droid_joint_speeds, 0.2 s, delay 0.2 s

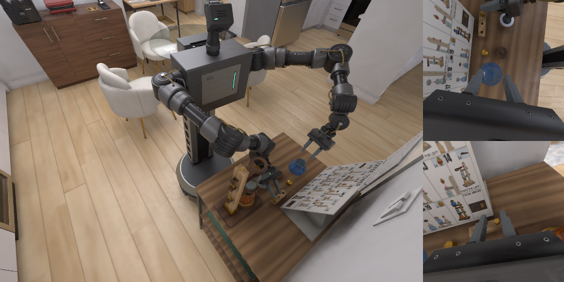R joints 85 -10 -121 81 -64 -56 5, 626 26 85, 82 -1 -57, -1 -100 0, 29. L joints 108 41 -125 93 -45 28 -124, 566 260 182, -1 -42 -91, -100 3 0, 45. Torso joints 716. Base. Camera 795 -466 953, -54 34 -77, 52 86 2

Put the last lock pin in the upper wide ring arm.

[-0.01, -0.01, 0.00, -0.04, 0.01, 0.00, -0.02, 0.74, -0.01, 0.00, 0.00, -0.01, 0.00, 0.01, -0.01, 0.59, 0.000, 0.000, 0.000, 0.00]
